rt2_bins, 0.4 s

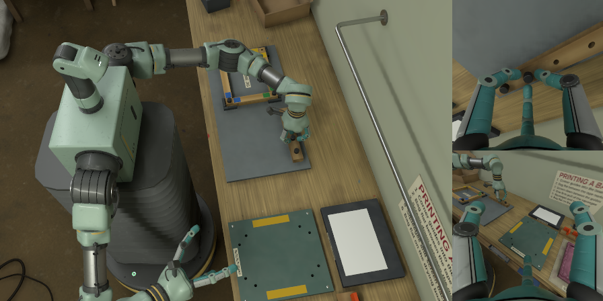R 357 -382 285, 73 64 -25, 53 -76 -38, 142, tips 0 -82 147, 71 41 147, -71 41 147. L 604 128 44, 0 0 -100, -18 98 0, 26, tips 0 22 147, 18 -11 146, -18 -10 146. Base. Camera 465 -700 1347, -6 51 -86, 100 2 -6

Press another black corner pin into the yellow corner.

0 128 128 128 128 128 128 0 128 128 128 128 128 128 128 128 128 127 128 128 128 128 128 210 128 126 128 127 128 128 130 129 128 128 128 128
